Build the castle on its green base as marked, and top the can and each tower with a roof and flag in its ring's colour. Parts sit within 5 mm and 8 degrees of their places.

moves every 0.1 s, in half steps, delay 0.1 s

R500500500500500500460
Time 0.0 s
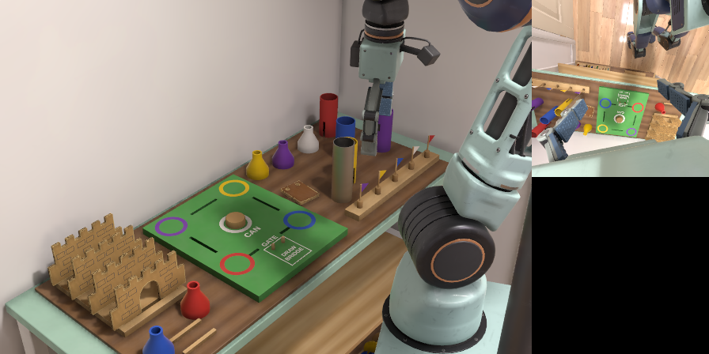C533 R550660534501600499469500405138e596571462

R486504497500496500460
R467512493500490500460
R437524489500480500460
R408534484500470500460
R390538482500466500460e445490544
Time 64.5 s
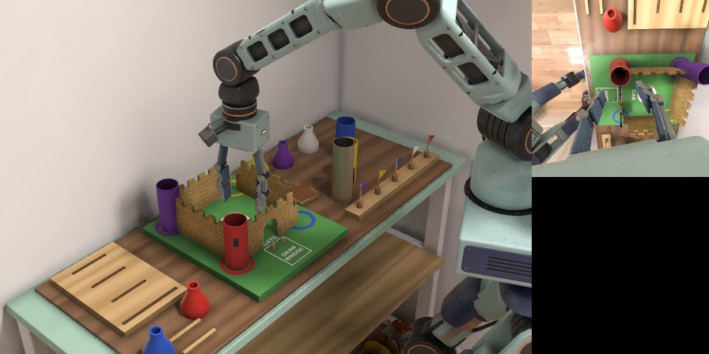C533 R490700551500600500410500545066e555585510

R586474594501464497503e542462549
R586478594501464497503e537470548
R586482594501464497500e538472549
R588484596502464499500e535478549
R586486597502464499500
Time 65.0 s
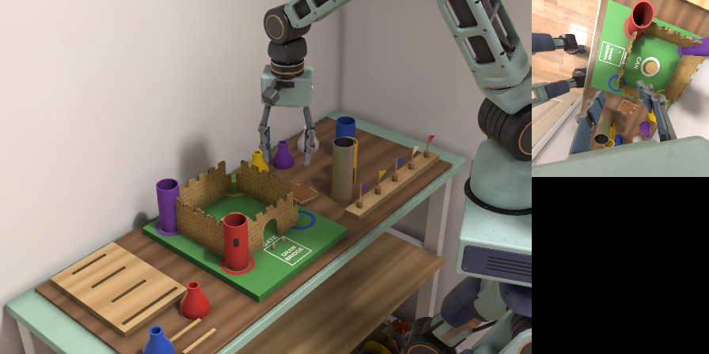C533 R511692574500600500401500516069e567574525

R585488595502464499500
R588494596501464497500
R581506590501466497500
R571522578502470499500
R552536557502478499500
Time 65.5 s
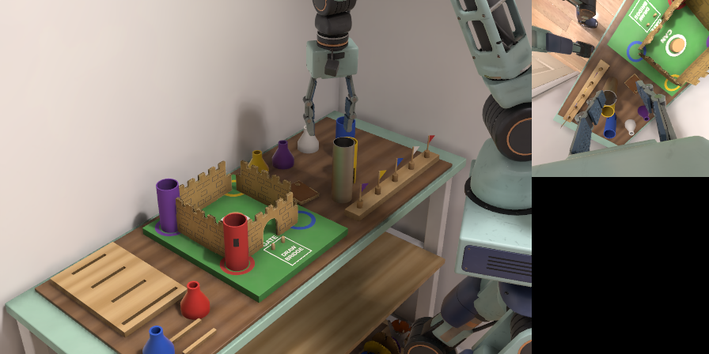C533 R535690599500600500402500483069e573571539

R530542531502488499500
R509536511
R501518502
R497504499500500500500
hold
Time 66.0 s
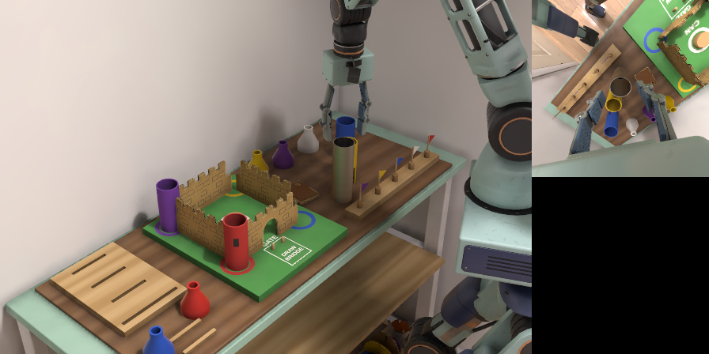C533 R544699610500600500405500469069e569574546

R500500500
R502506499
R501518497
R501530497499500498500
R502540499
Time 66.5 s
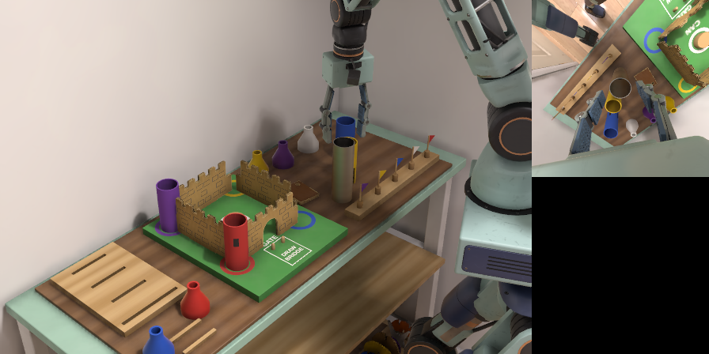C533 R544700610500600500405500469069e569575546

R502540499
R500530500
R500516500500500500475
R500506500
hold
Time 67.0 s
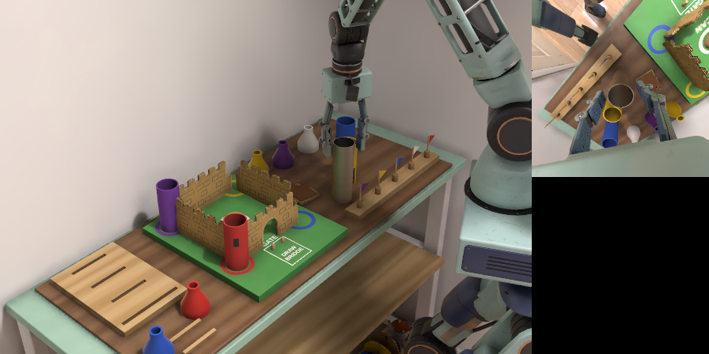C533 R544709609501600499405500469067e564578549

hold
hold
hold
R500492500
R497476499
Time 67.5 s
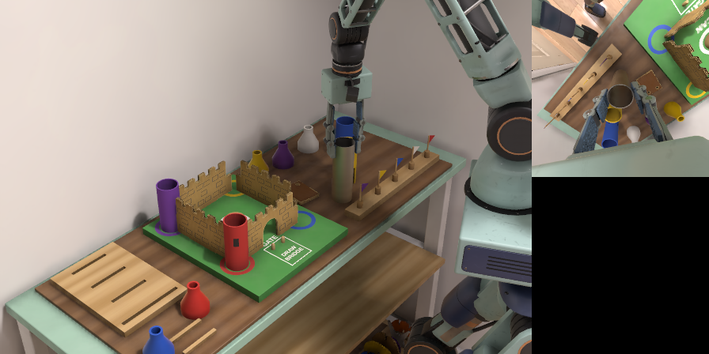C533 R544709609501600499405500469048e564578550

R489454495
R471432486e522480461
R451420477
R434418469
R421422464500500500500
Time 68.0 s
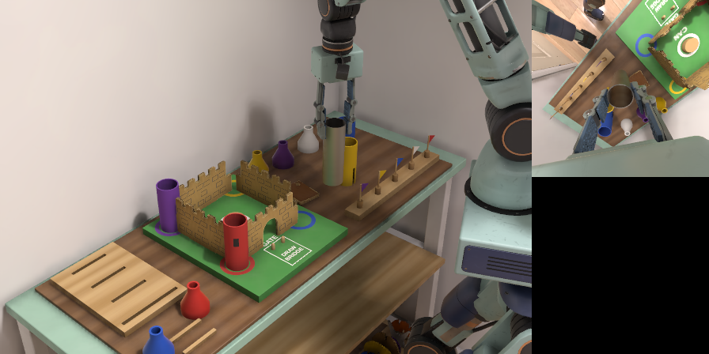C533 R536693606501600500405501469048e569574542

R413428459
R408438455
R402450454
R399470452
R395496450
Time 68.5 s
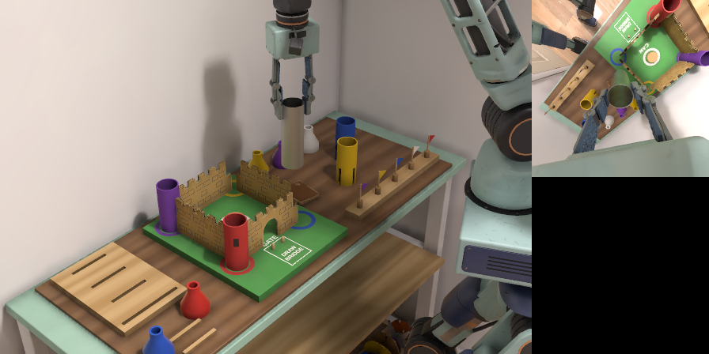C533 R512676594501600500405501469048e568574535

R397522450
R400544451
R416562460
R434578469501500504500e443546487
R456578481
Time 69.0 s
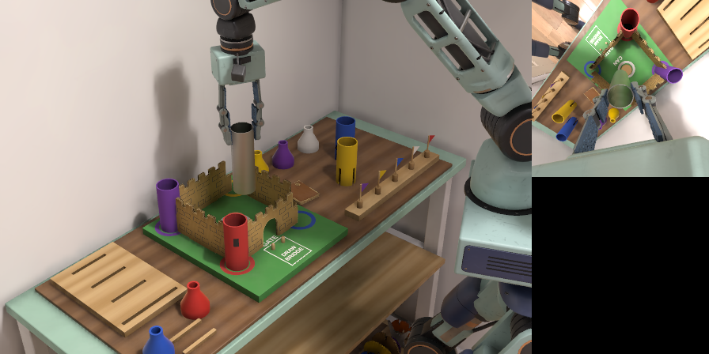C533 R486686581502600500405502469048e552584531

R480562492
R497538499
R503518501
R501504502
hold
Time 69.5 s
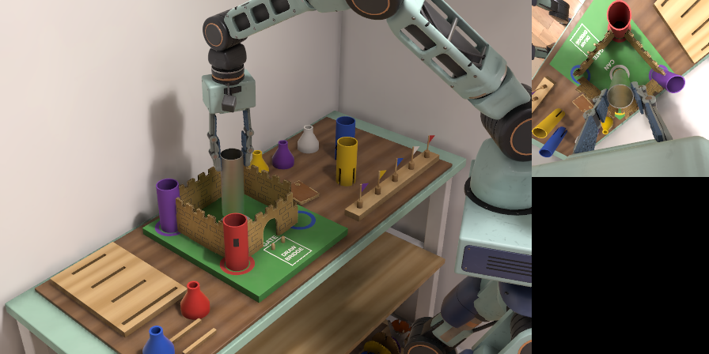C533 R482698580500600500405500469048e545591530

hold
R503506501501500497500
R503514501
R500518500
R502520499
R502520499
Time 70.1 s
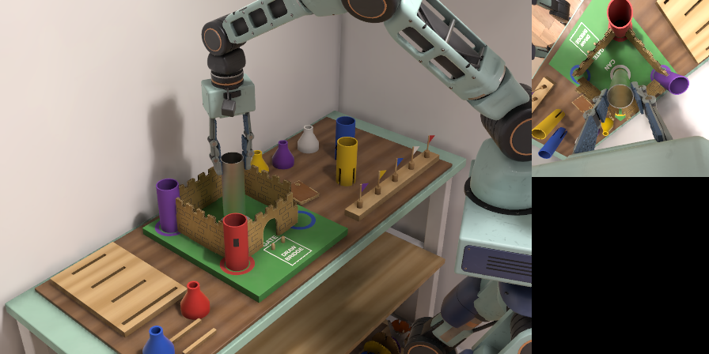C533 R483701580501600500405501469048e544592530

R500520500
R498514501
R500508500
R500504500
hold
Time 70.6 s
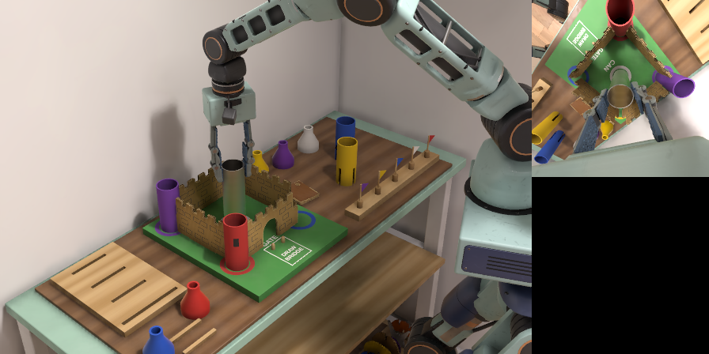C533 R483704580501600500405501469048e543593531

hold
R500500500499500498511
hold
hold
hold
R500496500500500500509
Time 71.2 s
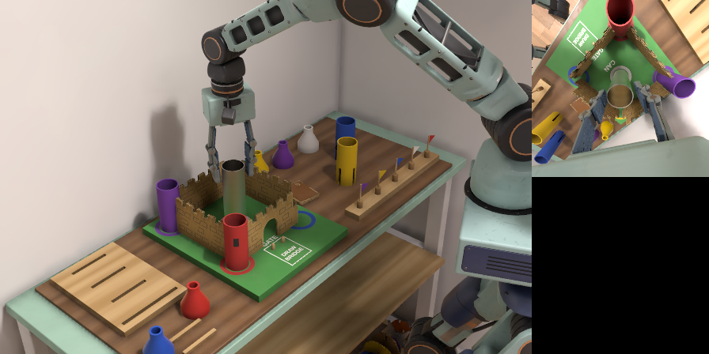C533 R483705580502600500405502469059e542594531

R500478500
R503458501
R513444508501498502500
R529442522
R559454545500498500500
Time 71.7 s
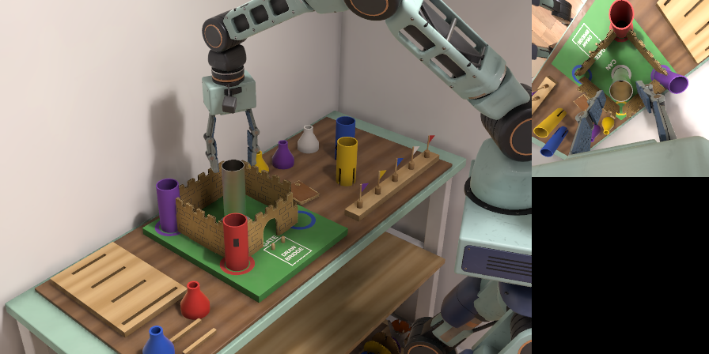C533 R484697580501600500405501469068e546590531

R585474563499496498500
R598490572500494500497
R600500575500494500497
R600506575500494500500e528482532
R600510575
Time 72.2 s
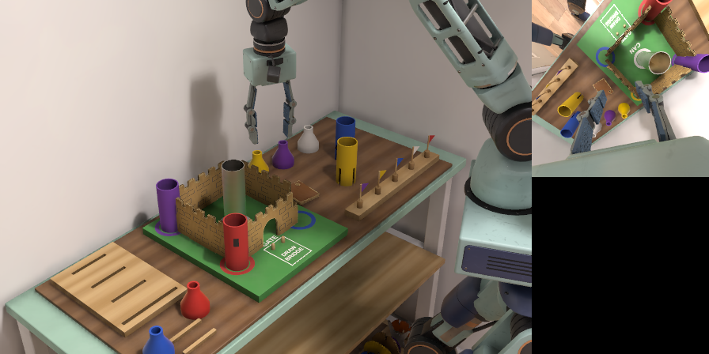C533 R506690597500600500406500465065e557581538

R602514574502496499500
R602518574501494497500
R598522572499494498500
R595528571500494500500
R585542563
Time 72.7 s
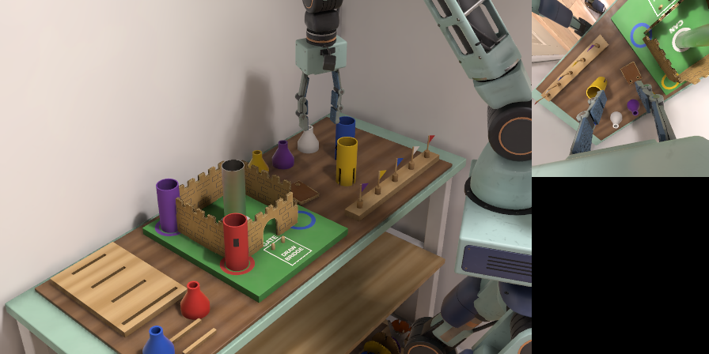C533 R531694615500600500408500460065e563578549

R569554550502498499500
R540554528502498499500
R518546512
R502526503
hold
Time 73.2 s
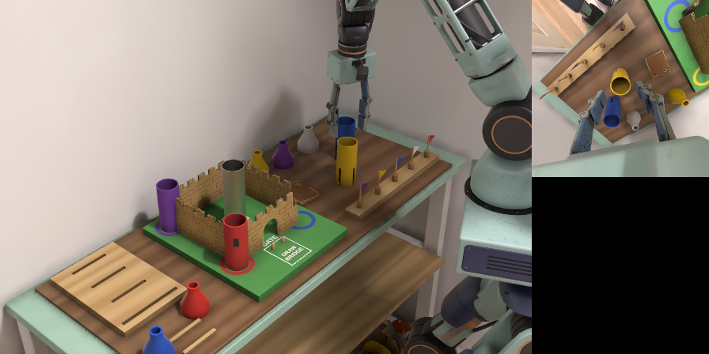C533 R548707628500600500409500457065e563583561

hold
hold
hold
hold
R499518496
R500536493499500498500
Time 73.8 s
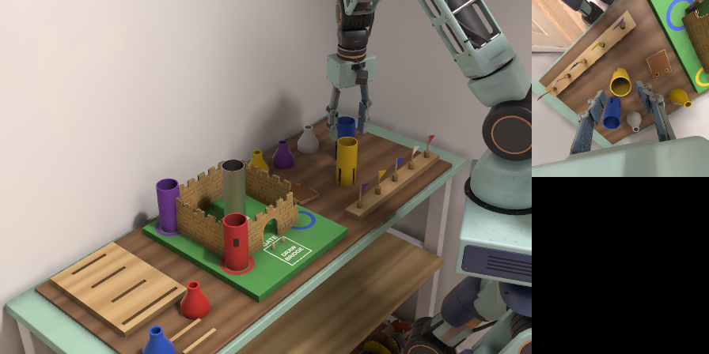C533 R548708628500600500409500458065e562583561

R501538494
R502530499500500500479
R502518499e489510502
Re492506498
hold
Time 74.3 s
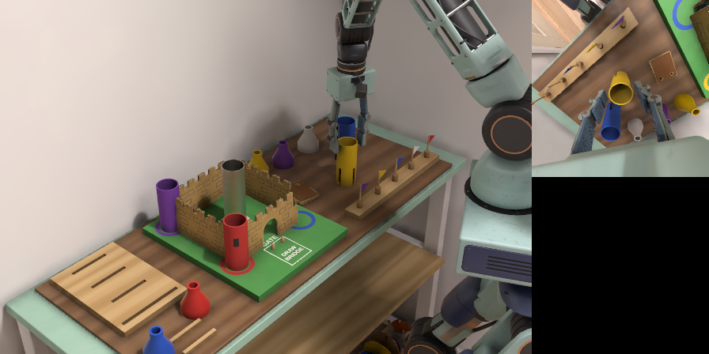C533 R548716627501600500409500458060e559587564

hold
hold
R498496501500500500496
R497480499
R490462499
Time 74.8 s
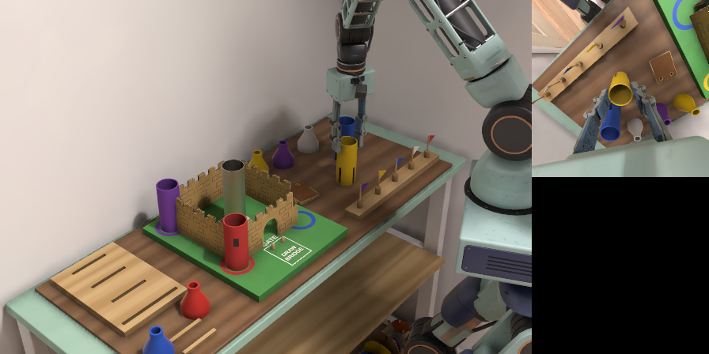C533 R548716627501600500409500457046e559587564

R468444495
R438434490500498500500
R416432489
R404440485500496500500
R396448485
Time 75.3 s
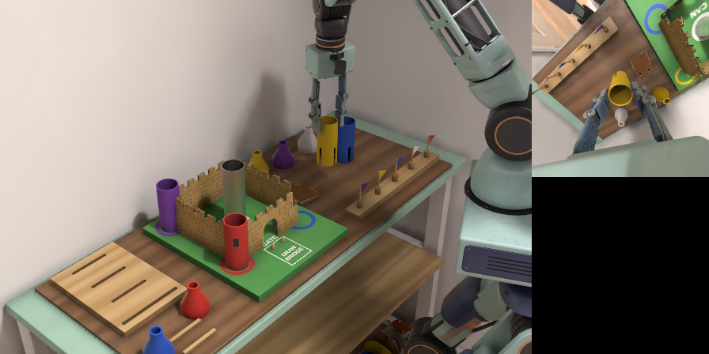C533 R534700625501600500410501457047e560583556

R392452485
R391458484498498501500
R391464484499496503500
R388470483501496502500
R386478484501496502500
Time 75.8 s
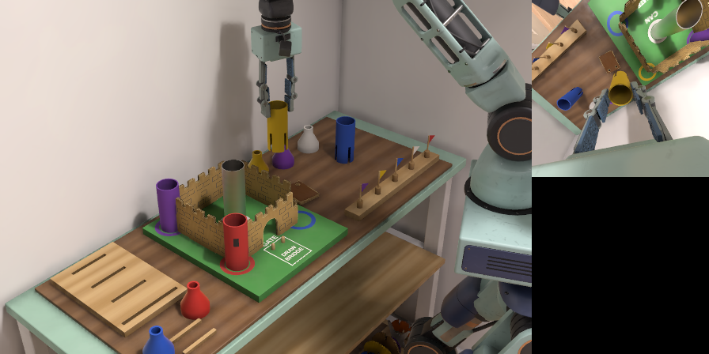C533 R504687621501600500411501454046e552588552

R394494484e452552508
R407512487499498503500e456554510
R441536491e468542509
R469552497
R491552501
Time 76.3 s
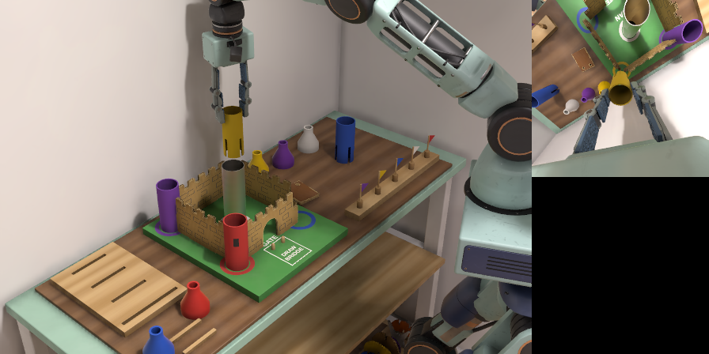C533 R481691617501600500412501452046e540601554

R498542501
R500524500
hold
R503500501
hold
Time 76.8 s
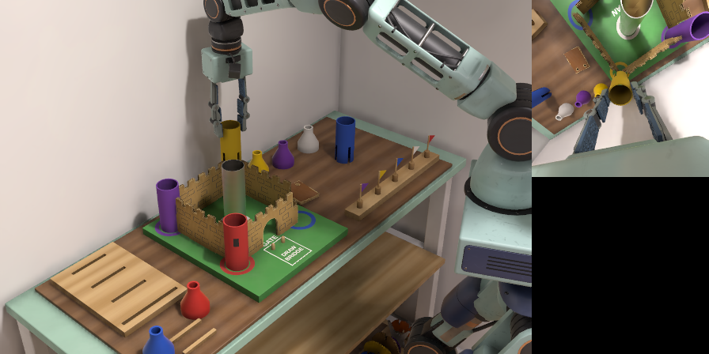C533 R480698617500600500412500452046e538604555

hold
R501502497
R502504492502500499500
R503506491
R503506491503500501500
R503506491
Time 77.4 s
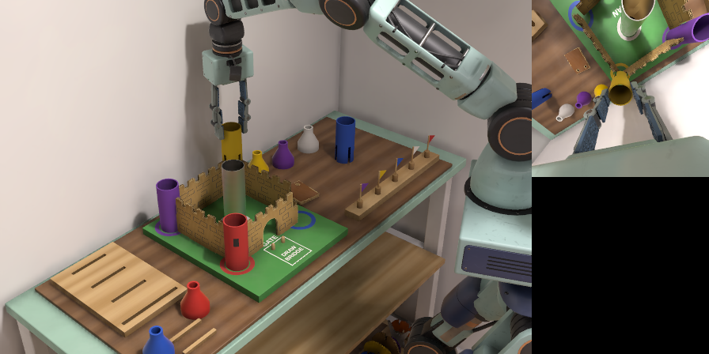C533 R481699616500600501412501452046e538604554

R503506493
R501508497
R498510501
R500508500
R500508500
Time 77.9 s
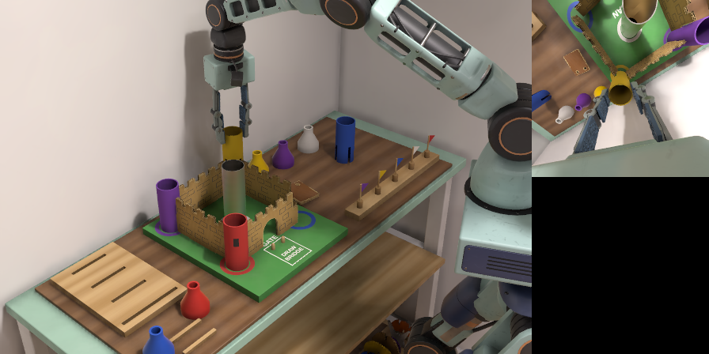C533 R482701615500600502412501452046e538603552

R500510500
R500512500
R500510500
R500508500
R500510500
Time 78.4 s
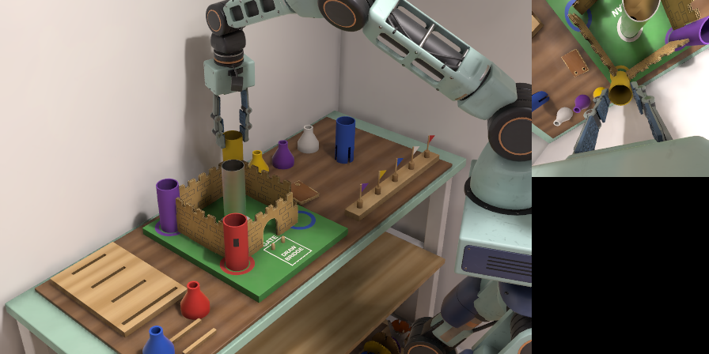C533 R481704615500600502412501452046e538604552

R500512500
R501510502
R501510502
R502510499
R502512499
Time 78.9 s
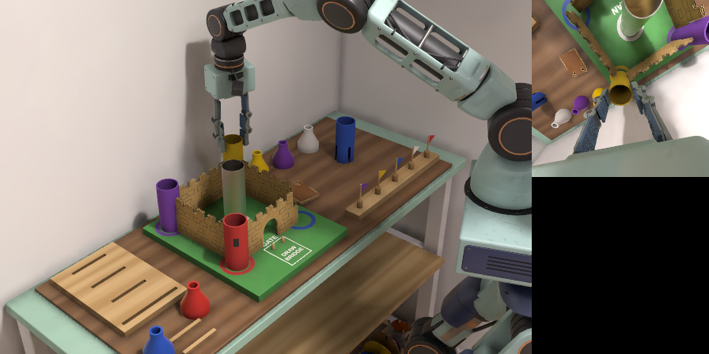C533 R482707615500600502412501452046e537605553

R500512500
R500510500
R500510500
R500510500
R500512500
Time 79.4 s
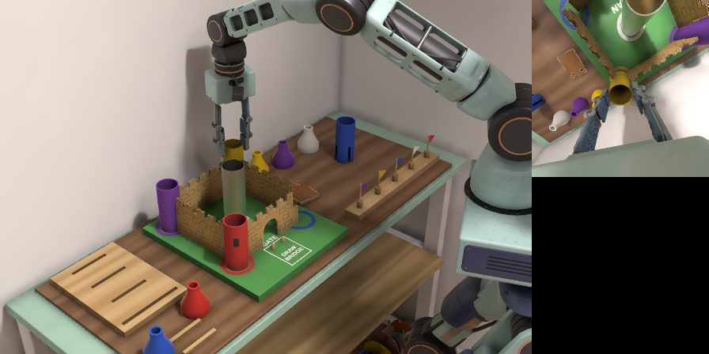C533 R482709615500600502412501452046e536606553

R500510500
R500510500
hold
hold
R500502500500500500512
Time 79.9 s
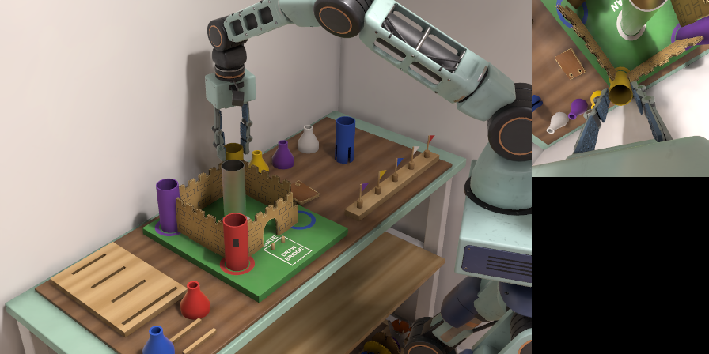C533 R482712615500600502412501452046e536607554

hold
hold
hold
R500498500500500500508
R500484500
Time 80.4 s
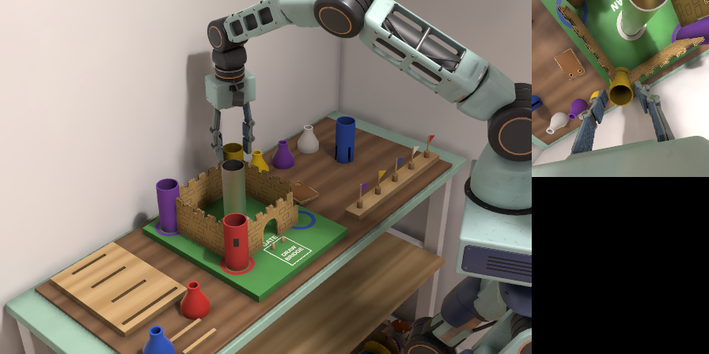C533 R482712615500600502412501452058e536607554

R503464501
R517448508500498500500
R538444521500496500500
R563454537500494500500e529464507
R586468551499492498500
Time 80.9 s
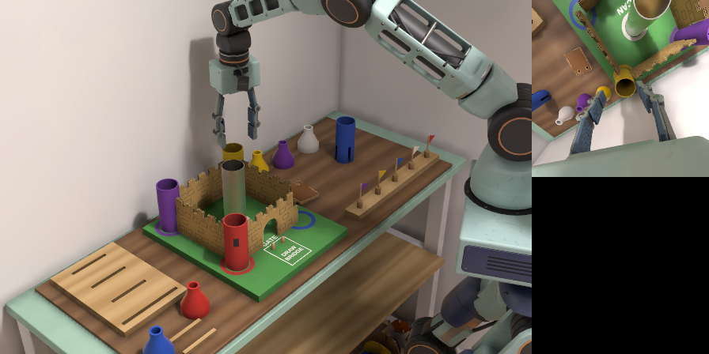C533 R484704616500600502413501451066e540601553

R600480556499490498500
R606486562499490498500
R605492560499490498500
R602494559499490498500
R604496558499490498500
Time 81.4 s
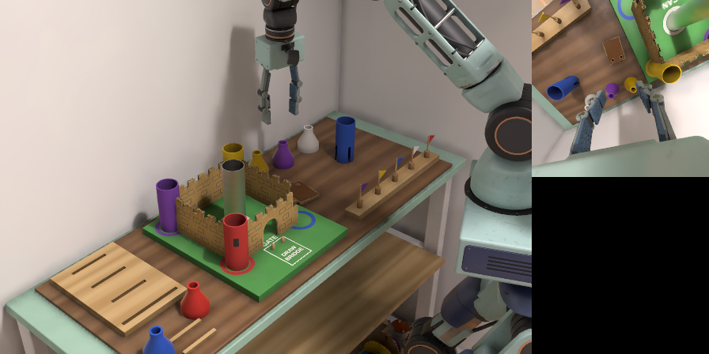C533 R509697630500600501417500444066e550592560

R604500558500490500500
R605506560500490500500
R601514558499490498500
R589530551501492497500
R570544540502492499500e508520538
